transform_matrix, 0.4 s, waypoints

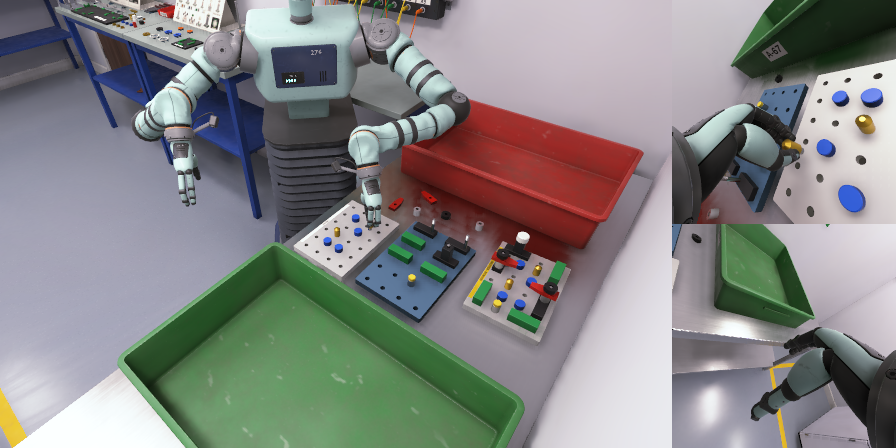R 508 -292 192, 0 1 -100, 100 0 0, 81, tips 13 -10 103, 18 89 104, 3 90 105. L 535 139 66, 1 0 -100, -98 -19 -1, 8, tips 13 -28 104, 20 -50 105, 5 -49 105. Base. Camera 1327 1 783, -74 4 -67, 8 100 -3
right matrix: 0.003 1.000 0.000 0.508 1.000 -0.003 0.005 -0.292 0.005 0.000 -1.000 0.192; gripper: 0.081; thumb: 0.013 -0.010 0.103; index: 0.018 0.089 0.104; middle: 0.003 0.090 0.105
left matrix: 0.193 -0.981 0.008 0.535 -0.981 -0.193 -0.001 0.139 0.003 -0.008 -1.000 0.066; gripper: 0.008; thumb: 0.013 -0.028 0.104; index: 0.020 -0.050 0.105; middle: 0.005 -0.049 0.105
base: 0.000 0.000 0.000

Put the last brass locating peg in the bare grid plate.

right matrix: 0.003 1.000 -0.001 0.508 1.000 -0.003 0.005 -0.292 0.005 -0.001 -1.000 0.192
left matrix: 0.193 -0.981 -0.003 0.500 -0.981 -0.193 0.001 0.137 -0.002 0.003 -1.000 0.057; gripper: 0.000; thumb: 0.013 -0.037 0.102; index: 0.019 -0.045 0.103; middle: 0.005 -0.044 0.103
